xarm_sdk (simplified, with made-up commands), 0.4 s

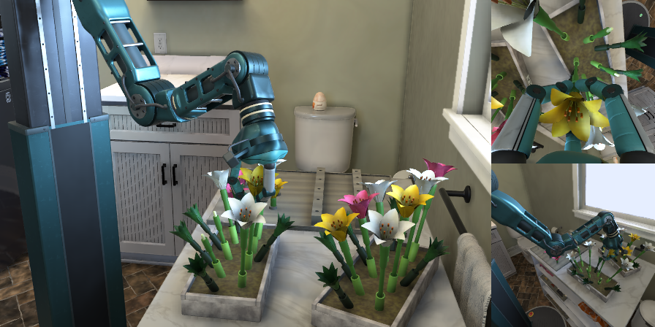R 559 49 202, -14 7 -99, -94 31 16, 7, tips 0 -9 152, 11 6 151, -11 7 152. Base. Camera 1206 -621 585, -67 67 -32, 71 71 0
arm.set_servo_cartesian([558.9, 49.0, 201.8, 170.9, 1.2, -108.6])
arm.set_gripper_position(37)
arm.move_thumb(0.0, -8.9, 151.7)
arm.move_index(10.9, 6.3, 151.0)
arm.move_middle(-11.4, 6.6, 151.5)
base.move(0.0, 0.0, 0.0)

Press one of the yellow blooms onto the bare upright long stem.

arm.set_servo_cartesian([557.1, 49.8, 194.2, 170.8, 1.1, -108.6])
arm.set_gripper_position(278)
arm.move_thumb(-1.0, 27.1, 122.7)
arm.move_index(-29.7, -17.1, 107.9)
arm.move_middle(30.5, -18.4, 104.6)
